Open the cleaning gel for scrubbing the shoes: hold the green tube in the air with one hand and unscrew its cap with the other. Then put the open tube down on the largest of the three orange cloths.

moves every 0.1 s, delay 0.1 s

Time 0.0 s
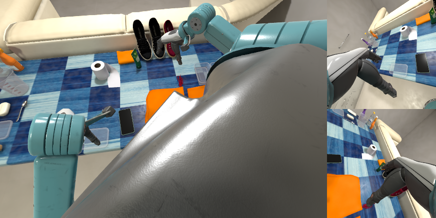C562 R509613378500600500420500560096t515488623i521606624m504606625e584578319 L442603288500600500580500440096t515512623i521394624m504394625e444597216 E447562

hold
E510494
E535479
E567459
E594442
E605436
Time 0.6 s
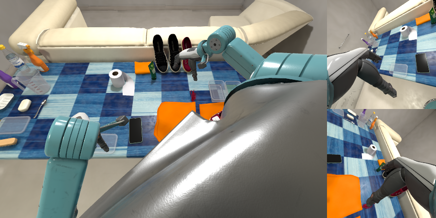C554 R543615369500600500437500577096t515488623i521606624m504606625e601581295 L456605298500600500563500423096t515512623i521394624m504394625e441600228 E461554

E595442
E567459
hold
hold
hold
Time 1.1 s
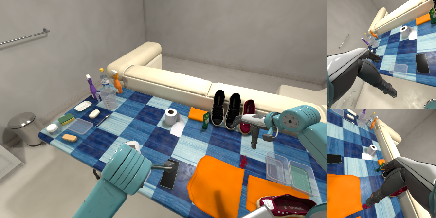C541 R588620344500600500467500594096t515488623i521606624m504606625e617585254 L482610306500600500533500406096t515512623i521394624m504394625e444604246 E481542

hold
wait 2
R500500501
R499497506500500499500t500506501i500494501m500494500 L499499502503501498500t500494501i500506501m500506500e490500500
R499494514501499497500t500511501i500489501m500488500 L499498504506503495500t500489501i500511501m500512500e481499499
R497492522501498495500t500511501i500488501m500488500 L497497507510505493500t500489501i500512501m500512500e477502493
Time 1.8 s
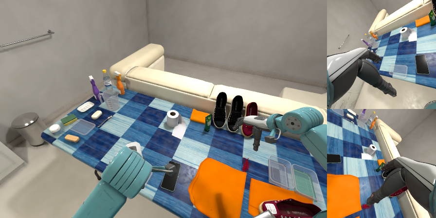C541 R588619346502600500467500594091t515494624i521599626m504600625e618585257 L482610307503600504531503405091t515506624i521401626m504400625e440604246 E481541

R496490528501498494500t500506500i500495500m500495500 L497495508513507491500t500498500i500502500m500499500e476505485
R495489531501497494500t500504500i500497500m500496500 L496494508514508491500t500488501i500507501m500503500
R495488532501497494500t500508501i500495500m500497500 L496494508515508492500t500498500i500501500
R496489532502497494500t500502500i500499500m500498500 L496493508516508493500t500496500i500503500
R495489531502497494500t500506500i500497500m500498500 L496492508516508495500i500498500m500501500e480503478
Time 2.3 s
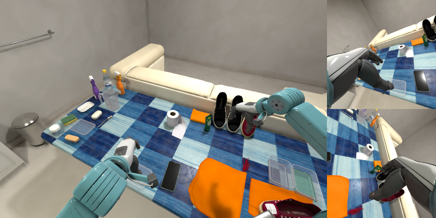C541 R586613362513599502462503593072t515504625i521590626m504592625e617578274 L481606313520594528519525405075t515497625i521408626m504407625e427606237 E481541

R494489531502497494500t500498500i500501500m500499500 L496491508517508496500t500484500i500509500m500505500e481502479
R494490532502497494500t500498500 L496490508517509497500t500500499i500500499m500502500e479500481
R494491531502496495500 L495489507517509498500t500496500i500501500m500503500e478497484
R494490531502496495500 L495488507517508499500t500508500i500497500m499500500
R494490531503496495500 L496488507517508500500t500505500i500499500m499500500
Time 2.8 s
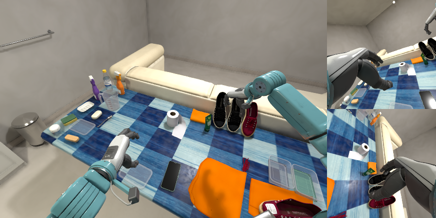C541 R584608379524597506457505590073t515503625i521591626m504591625e610575291 L479600318530580552506552415067t515492625i521410626m504410625e417606227 E481541

R493490532503496495500 L496487507517509501500m500499500
R493491532502496495500 L495486506517508502500m501500500
R494491531502496494500 L494485506517508503500
R494491531503496494500 L495485506516508504500
R493490531503495495500 L495485506516508505500
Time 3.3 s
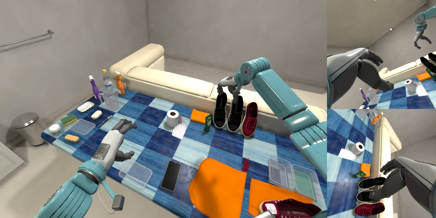C541 R581603397533594512451506587073t515503625i521591626m504591625e597572305 L477591322536563569491576435072t515496625i521410626m504410625e408602224 E481541

R493491531503495495500 L494484507517507506500
R494491531503495495500 L494483507517507506500
R494491531503495495500 L494482506516507507500
R494490531504495495500 L494482505515507508500
R495491528504496495500 L494483505514506507500
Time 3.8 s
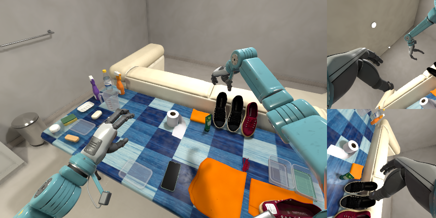C541 R578597414540590520443507582073t515503625i521591626m504591625e583563316 L474581325539545580474589463072t515496625i521410626m504410625e403599224 E481541

R496493524503496496500 L495485504512505506500
R497495518502497497500 L497489503509503505500
R498496512501498498500 L498492503506502503500
R499498506501499499500 L499496501503501502500
hold
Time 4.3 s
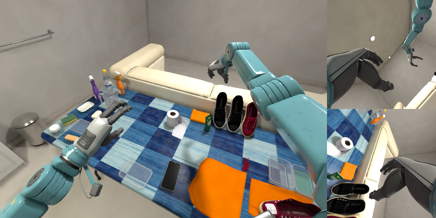C541 R576595422543587524440507580073t515503625i521591626m504591625e573552322 L472576327541536584465591478072t515496625i521410626m504410625e401597226 E481541

L500500500
hold
hold
R500503500 L500502500
R500508500e499508500 L500507500e500507500
R500513500e500516501 L500513500e500514501
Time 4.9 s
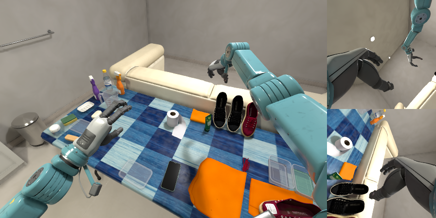C541 R576595423543587525440507580073t515503625i521591626m504591625e573553322 L472576327541536584465591478072t515496625i521410626m504410625e401598226 E481541

R499518500e501523501 L500518501e500519501
R500521501e502525501 L500520501e501521500
R500525500e501526501 L500524500e502524498
R500524500e502526501 L500524499e502524498
R500521500e502525501 L500522500e500522500
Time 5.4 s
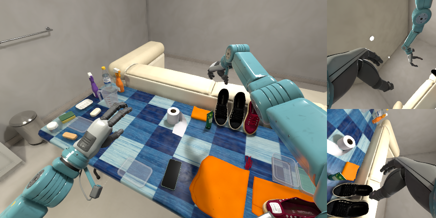C541 R577597421543587524440507580073t515503625i521591626m504591625e574557321 L472578326541536584465591478072t515496625i521410626m504410625e402599224 E481541

R500520500e502525501 L500520501e500521501
R500519500e502524501 L500519501e499520501
R500520500e502524501 L500519500e499521501
R500520500e503524501 L500519500e499521501
R500519500e503524501 L500519500e499521501
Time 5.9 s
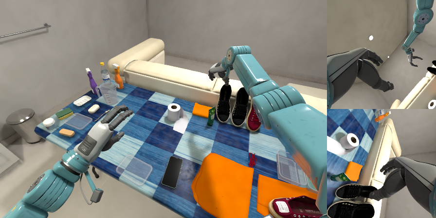C541 R577597419543587525440507580073t515503625i521591626m504591625e576560319 L473578324541536584465591478072t515496625i521410626m504410625e403600223 E481541

R500519500e503524501 L500518500e499520501
R500519500e502524502 L500519500e499520501
R500519500e502524502 L500519500e499521501
R500519500499500500500e503524502 L500519500e499521501
R500521500e503525502 L500520500e499522501
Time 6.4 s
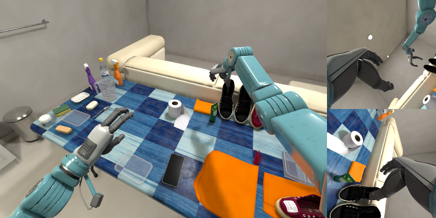C541 R578597417543587524440507580073t515503625i521591626m504591625e578563317 L474578322540536584465591478072t515496625i521410626m504410625e403601221 E481541

R500521500e503527501 L500521500e499523501
R500522500e504528501 L500522500e499523501
R500522500e504528501 L500523500e500523501
R500521500e503527501 L500521500e500523501
R500519500e503526501 L500519500e499522502
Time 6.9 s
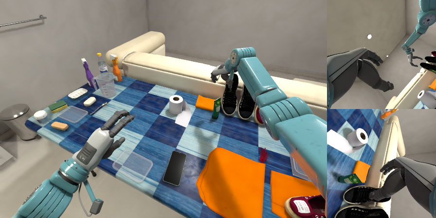C541 R579597413543587524440508580073t515503625i521591626m504591625e581566315 L475578318540536584464591478072t515496625i521410626m504410625e404601218 E481541

R500520500e504526501 L500520500e499522501
R500521500e504526501 L500521500e500523501
R500520500e504526501 L500520500e500523501
R500518500e504526502 L500518500e499522502
R500515500e504525502 L500516500e498522503
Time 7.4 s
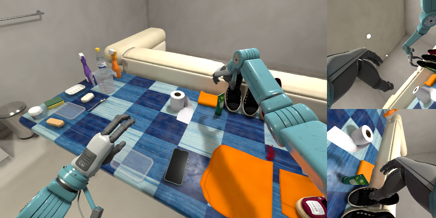C541 R581596409543587524440508580073t515503625i521591626m504591625e585568311 L476577314541536584465591478072t515496625i521410626m504410625e405602214 E481541

R500510500501500500500e504520502 L500511499e498517503
R501505500e503511501 L500505499e499510502
R501501499
R500500499
hold
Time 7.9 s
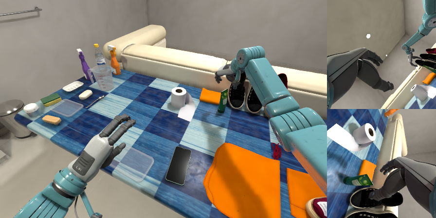C541 R582594407543587525440507580073t515503625i521591626m504591625e587568309 L477574312541536584464591478072t515496625i521410626m504410625e405601213 E481541

hold
hold
R501510502499500500500t500503500i500496500m500495500 L499502501503502501500
R503520504497501501500 L498503503507504504500
R504531505t500503500i500496500m500495500 L495504504510505507500
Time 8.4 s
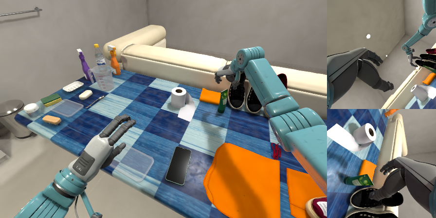C541 R582597407543587524440508580070t515504625i521589626m504589625e586568310 L477575312542534584463591482072t515496625i521410626m504410625e404600214 E481541

R505539504t500503500i500496500m500495500 L493503505512505509500
R506544503499500500500t500503500i500496500m500495500 L493503505514505510500
R506543503t500503500i500496500m500495500 L493503506514506511500
R504532503t500503500i500496500m500495500 L493503506513506511500
R502520501t500503500i500495500m500495500 L492502505513505511500
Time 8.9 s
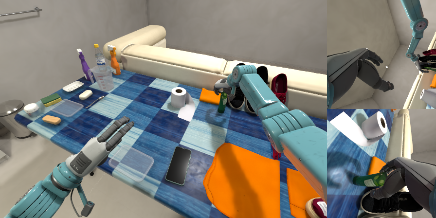C541 R585617409542588521441510580059t515508625i521583626m504581625e581570310 L474576315545521587446584507072t515496625i521410626m504410625e397594218 E481541

R501509500t500503500i500495500m500495500 L493502505513505512500
Rt500504500i500495500m500495500 L492502506513506512500
Rt500504500i500495500m500495500 L492502506513506512500
Rt500504500i500494500m500495500 L492501505513506512500
R500500500t500504500i500494500m500495500 L492501505513506512500
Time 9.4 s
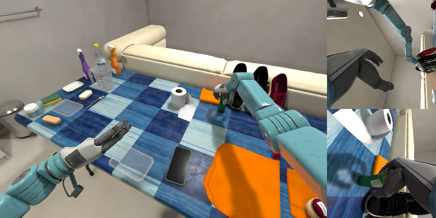C541 R585621409542588521441509580046t515513625i521575626m504573625e581571310 L470576318551510586432566533072t515496625i521410626m504410625e393588224 E481541

Rt500505500i500494500m500495500 L492501506512506512500
Rt500505500i500494500m500495500 L493501506511505511500
Rt500505500i500494500m500495500 L494501505509504509500
Rt500506500i500494500m500495500 L496501503507503507500
Rt500506500i500494500m500495500 L497500502505503505500
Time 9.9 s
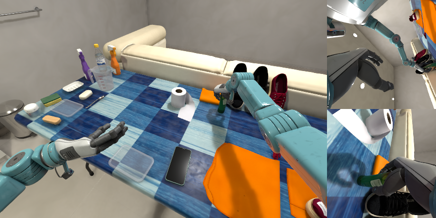C541 R585621409542588521441509580031t515520625i521566626m504566625e581570310 L466577320557503582425543551072t515496625i521410626m504410625e391583230 E481541

Rt500506500i500493500m500495500
Rt500501500i500499500m500495500
Ri500499499m500494500 L500500500
Rt500508498i500493498m500499499
Rt501517496i500488497m500498498
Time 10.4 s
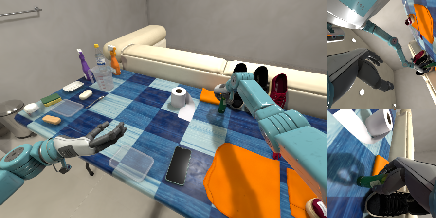C541 R585621409542588521441509580025t515522625i521563626m504559626e581570310 L466577320559503581425539554072t515496625i521410626m504410625e391583231 E481541

Rt502525493i499484495m500495497
Rt502525493i499483494m500493497
hold
R500498500
R499490500500500501500 L499500501501500501500
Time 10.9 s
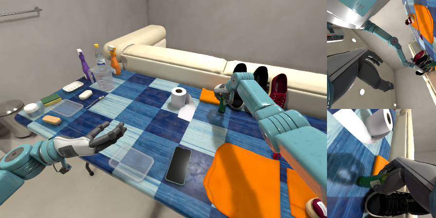C541 R585621409542588521441509580022t515524625i522562626m504560625e581570310 L466577320559503581425539553072t515496625i521410626m504410625e391583231 E481541

R498479499499501503500 L498500502503501503500
R494470497497502509500 L497500502505503505500
R490466494495503514500 L496501502505503505500
R486468490493503516500 L496501503505503505500
R481471488492503517500 L496500503506504506500
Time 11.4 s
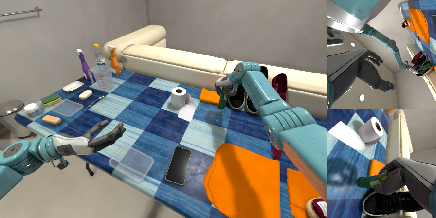C541 R581608407529595515442505581021t515524625i522562626m504560625e584567311 L464577321562501579425530559072t515496625i521410626m504410625e390581233 E481541

R476475485492504517500 L496501504506504506500
R471478483491504516500 L496501504506503506500
R467481480490503515500 L497501503506503506500
R464483479489502515500 L496501503506504506500
R461487477488502515500 L496501503506504506500
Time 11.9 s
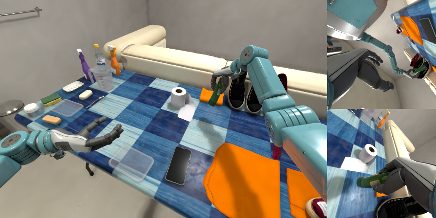C541 R565596397500600498447502584021t514524625i522562626m504560625e582567311 L463577323567499574427515566072t515496625i521410626m504410625e391578238 E481541

R459489476488503515500t504524493 L495501504506504506500
R458490474488503514500 L496501503505504505500
R457491474487502513500 L496500503505504505500
R457493474487502512500 L496501504506504505500
R456494474487502512500 L496501504506504505500
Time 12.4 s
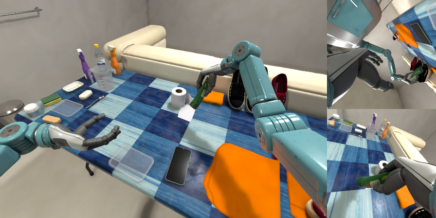C541 R542590383474594477449507586021t515524625i522562626m504560625e576574310 L461577325572499569431500572072t515496625i521410626m504410625e391575242 E481541

R456495475486502512500 L496502504505505506500
R456494475486502511500 L496501504506505506500
R457495474486501511500 L496502504506505505500
R456495474486501511500 L496501504505505505500
R456495474485502511500 L496501504505505505500
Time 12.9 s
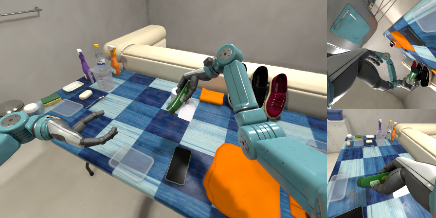C541 R518586368455578456450518584021t515524625i522562626m504560625e565580308 L459578326579499562439485578072t515496625i521410626m504410625e393572248 E481541

R456494474485502510500 L496502505506505505500
R458493475485502510500e483508494 L496503505506505504500
R460493476484501510500e491506495 L497502504505505504500
R466493480485501509500e497504496 L497502504505504504500
R471492483488501508500e499503497 L497502504504504503500
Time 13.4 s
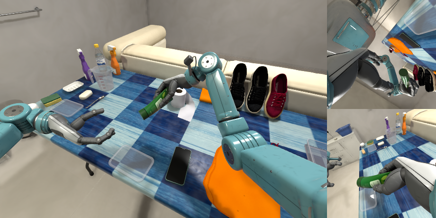C541 R494582354441553439448533579021t515524625i522562626m504560625e557584305 L457579328584500554448472581072t515496625i521410626m504410625e396569253 E481541

R479494487491501506500e499503498 L498502503503503503500
R486496491493501504500e500502499 L499501502502502502500
R493498496 L500500501501501501500
hold
hold
